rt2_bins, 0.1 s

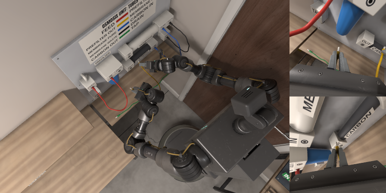R 665 23 1137, 73 36 -58, -15 -74 -65, 9. L 566 165 1117, 69 19 -70, 36 -93 10, 9. Base. Camera 195 398 2321, 23 -20 -95, -64 -77 1

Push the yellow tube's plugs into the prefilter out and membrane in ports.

0 126 133 139 137 126 136 255 136 129 143 126 129 117 254 128 128 128
